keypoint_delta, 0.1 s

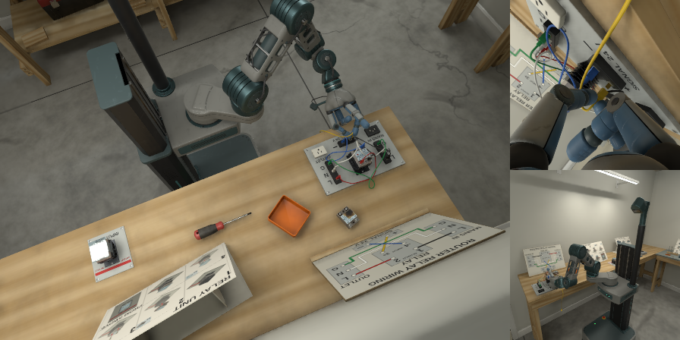R 256 1077 570, 35 46 -82, 92 2 40, 1, tips 0 -9 157, -24 0 99, 0 11 156, -127 0 135. Base. Camera 1996, -7 92 38, 100 7 0

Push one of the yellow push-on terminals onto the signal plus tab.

R501501499504500503496500499t500510495i500500500m500489494r499500499 B500500500
